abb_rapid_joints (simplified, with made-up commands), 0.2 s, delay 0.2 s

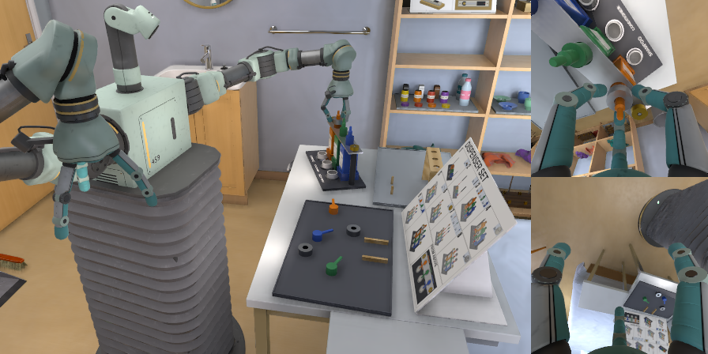R joints 168 73 -126 113 -130 165 57, 278 -417 1176, 0 0 -100, 0 100 0, 142, tips 0 -82 147, 71 41 147, -71 41 147. L joints 104 76 -96 69 -132 122 147, 427 628 970, 0 0 -100, -96 -29 0, 42, tips 0 29 146, 25 -15 147, -25 -15 147. Torso joints 317. Base. Camera 764 -868 1537, -35 81 -47, 93 38 -2
T_ROB_R: MoveAbsJ [168.3,73.0,-126.1,113.1,-129.7,165.1,57.0], v10, fine, tool0;
T_ROB_R: g_MoveTo 142.1;
T_ROB_R: Set_thumb [0.0,-81.9,146.7];
T_ROB_R: Set_index [70.7,40.8,146.7];
T_ROB_R: Set_middle [-70.7,40.8,146.7];
T_ROB_L: MoveAbsJ [104.0,75.9,-95.9,68.9,-131.6,121.8,147.5], v10, fine, tool0;
T_ROB_L: g_MoveTo 42.2;
T_ROB_L: Set_thumb [0.0,28.8,146.4];
T_ROB_L: Set_index [25.4,-14.6,146.9];
T_ROB_L: Set_middle [-25.2,-14.8,146.7];
Set_torso [317.5];
Set_base [0.0,0.0,0.0];

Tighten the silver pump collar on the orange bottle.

T_ROB_R: Set_thumb [0.0,-81.8,146.7];
T_ROB_L: MoveAbsJ [101.8,76.1,-92.8,68.9,-132.7,122.5,167.5], v80, fine, tool0;
T_ROB_L: g_MoveTo 20.7;
T_ROB_L: Set_thumb [0.0,22.9,145.7];
T_ROB_L: Set_index [16.9,-10.6,145.2];
T_ROB_L: Set_middle [-17.6,-10.2,144.9];
Set_base [0.1,0.2,0.0];
